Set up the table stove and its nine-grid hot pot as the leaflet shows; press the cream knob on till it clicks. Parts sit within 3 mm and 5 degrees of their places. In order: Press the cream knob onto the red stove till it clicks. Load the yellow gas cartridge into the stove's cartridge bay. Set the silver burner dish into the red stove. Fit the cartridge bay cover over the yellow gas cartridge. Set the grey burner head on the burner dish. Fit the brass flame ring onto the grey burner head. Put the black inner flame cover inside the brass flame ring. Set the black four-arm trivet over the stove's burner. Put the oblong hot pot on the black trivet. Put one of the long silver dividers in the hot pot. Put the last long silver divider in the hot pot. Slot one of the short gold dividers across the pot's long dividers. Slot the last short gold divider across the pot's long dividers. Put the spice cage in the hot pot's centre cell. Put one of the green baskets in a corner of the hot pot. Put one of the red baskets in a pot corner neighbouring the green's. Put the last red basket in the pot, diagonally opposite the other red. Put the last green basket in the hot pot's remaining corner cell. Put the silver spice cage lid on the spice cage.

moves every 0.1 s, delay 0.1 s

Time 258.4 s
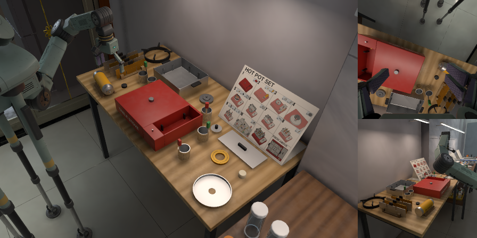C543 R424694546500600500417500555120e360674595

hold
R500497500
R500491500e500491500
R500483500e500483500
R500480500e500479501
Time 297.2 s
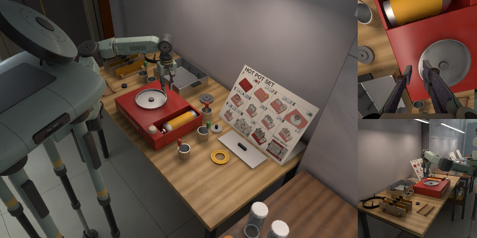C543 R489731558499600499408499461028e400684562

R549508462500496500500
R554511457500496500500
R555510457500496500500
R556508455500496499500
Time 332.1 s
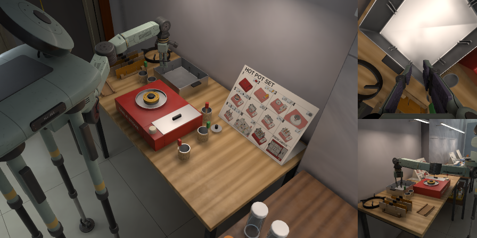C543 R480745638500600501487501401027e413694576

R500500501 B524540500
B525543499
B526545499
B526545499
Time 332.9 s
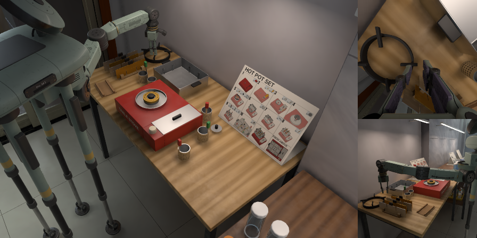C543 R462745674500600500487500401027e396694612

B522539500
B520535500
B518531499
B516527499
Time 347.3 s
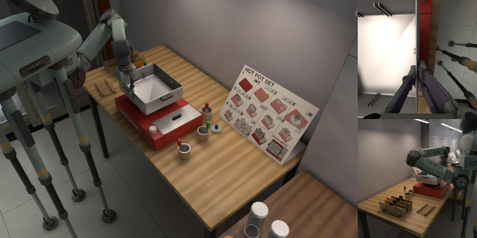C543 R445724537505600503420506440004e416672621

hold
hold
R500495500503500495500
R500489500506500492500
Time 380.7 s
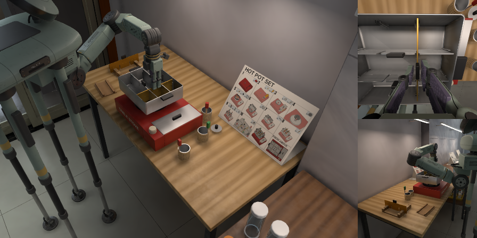C543 R473716545500600499560499420018e421672617

R500494500
R500484500
R499473501
R498465504
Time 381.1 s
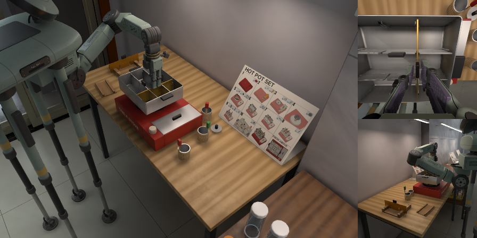C543 R473714545500600499560499420018e420671617

R494466512500499500506
R489474522
R484487535e476505519
R478500546e467515528
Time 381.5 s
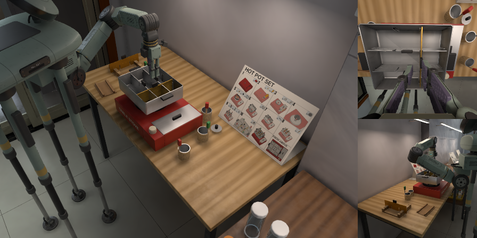C543 R471701549501600499561499421024e416666617

R474510553e461522532
R471514558e452523532
R471516559e442513526
R471517559e439510520
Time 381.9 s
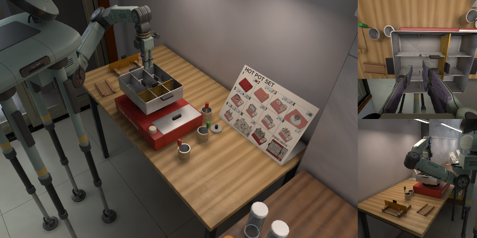C543 R461703570501600499561498421024e400674630

R471518559e435506514
R471519559e436504507
R471520559e438504502
R471521559501499501500e442506499
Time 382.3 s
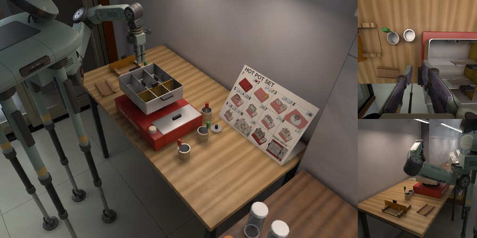C543 R449710594501600499561498421024e373677636

R472521558e448505495
R472520557e454509495
R471520558e456505491
R471520558e462507491
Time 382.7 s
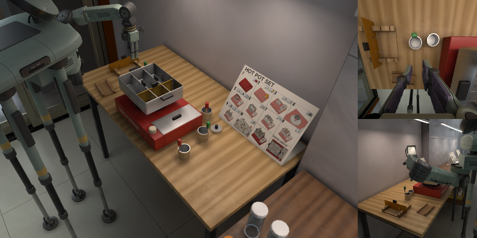C543 R437719618500600499561499421024e351680635

R472521557e468512493
R473521557e474511494
R473523557e478503492
R475524553e483505494
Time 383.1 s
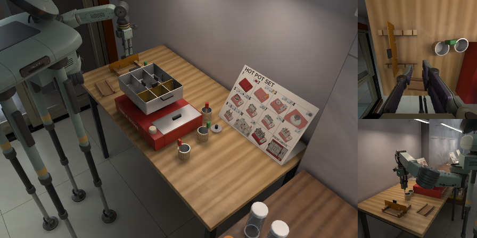C543 R425727642500600498561499421024e338685632

R479525544
R486524529
R493518516
R499509506
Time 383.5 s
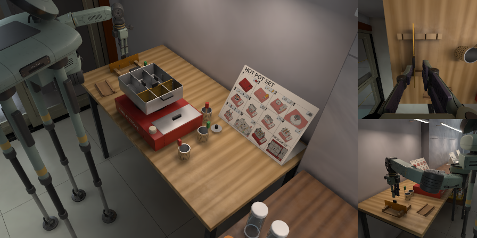C543 R416737660500600498561499421024e332688631

hold
R501501500
hold
hold
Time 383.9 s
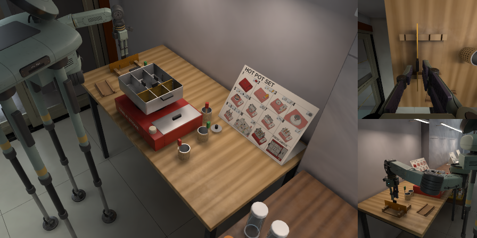C543 R416740661500600499561499421024e332690631

hold
R500509500501499500500
R500519500
R500523500
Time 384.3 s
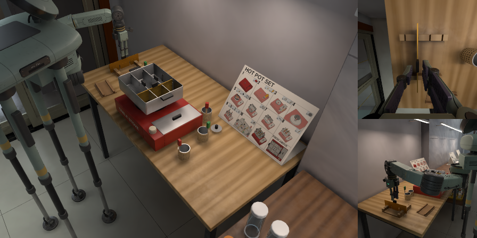C543 R416742661500600500562500422024e332690631

R500519500
R500510500
hold
hold
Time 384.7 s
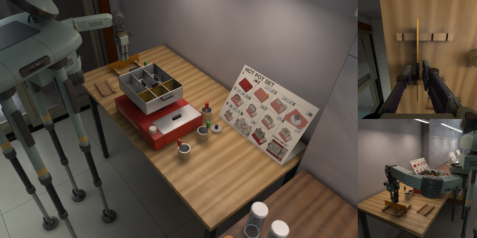C543 R416749661500600500562500422024e331693631

R500500500500500500476
hold
hold
hold
hold
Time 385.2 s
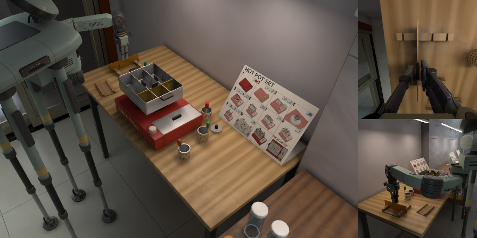C543 R416749661500600500562500422013e331693631

hold
hold
hold
hold
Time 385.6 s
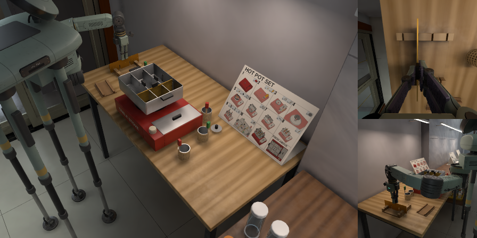C543 R416749661500600500562500422008e331693631

hold
R500489500
R500477499
R500463499
R500455497
R500446493500500500500
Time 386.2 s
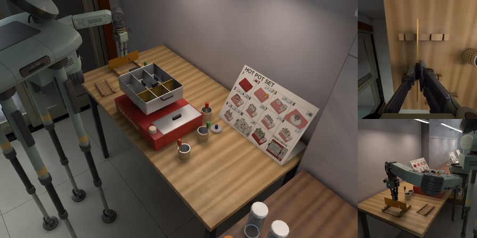C543 R416740661500600500562500422008e331689631

R500440489
R499436483
R499438479500501500500
R499444479
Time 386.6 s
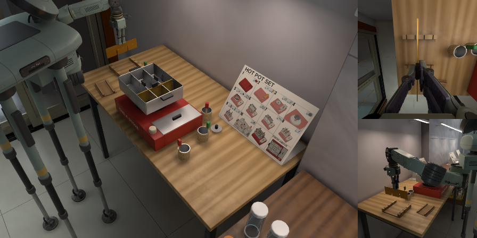C543 R416717657500600501562500422008e333678627

R499454482
R499470487
R499482491499501500500
R500493496
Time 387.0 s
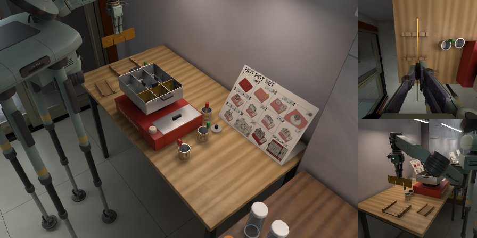C543 R415698649500600501562501421008e334668623

R500498499
hold
hold
hold
B499498500
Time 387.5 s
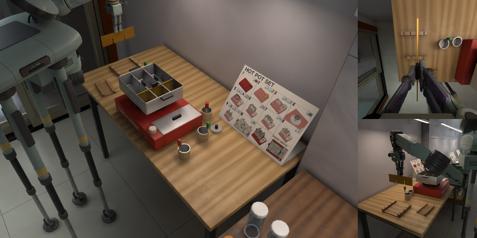C543 R415696648500600500561500421008e335667623

B496494500
B493488500
B490483500
B488478500
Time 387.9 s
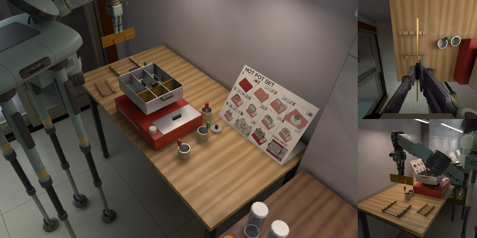C543 R417696645500600500561500421008e336667621

B485473500
B483469500
B481466500
B479463501
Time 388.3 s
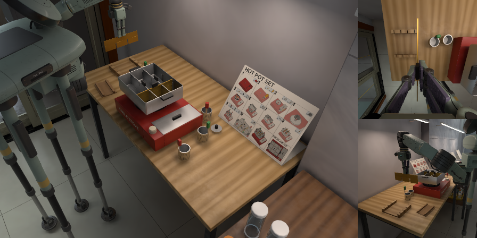C543 R423696633500600500561500421008e341667610

B478460501
R500499500 B476457500
B475456500
B474454500
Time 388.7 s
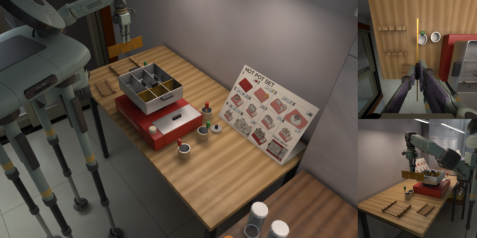C543 R431696616500600500561500421008e349667594

B474454500
B475455500
B475455500
B475455501
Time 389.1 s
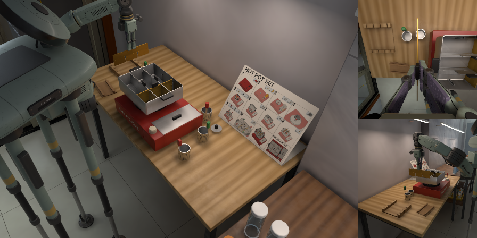C543 R441696597500600500561500421008e359667575

B476458500
B478460500
B479463500
B481465501
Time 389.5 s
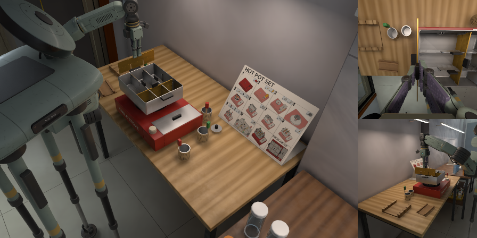C543 R450696580500600500561500421008e368667556

B483470500
B485473500
B488479500
B490483500
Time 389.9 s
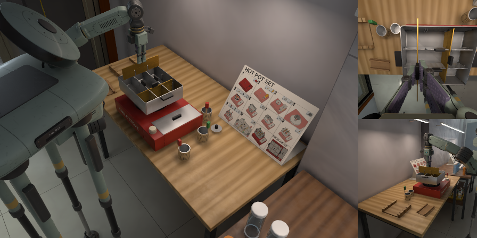C543 R456696567500600500561500421008e375667543

B493488500
B496492500
hold
hold
